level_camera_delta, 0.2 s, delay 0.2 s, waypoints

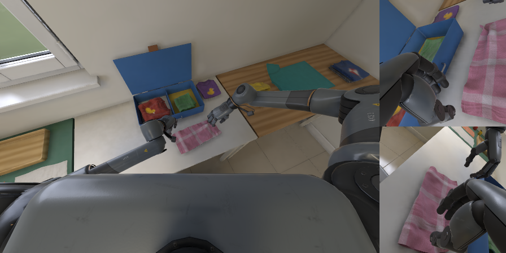R 159 636 349, 0 100 0, -95 0 -31, 32, tips 17 23 123, 26 71 124, 6 71 124, -15 71 121. L -102 641 308, -1 100 0, -32 0 -95, 32, tips 17 -23 123, 26 -71 125, 6 -71 125, -15 -71 121. Base. Head 0 63. Camera 745, 0 89 45, 100 0 0

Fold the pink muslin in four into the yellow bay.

R483507476500501500506t500497500i500503500m500503500r500503500 L533503516500525500506t500503500i500497500m500497500r500497500 B500500500 E497499
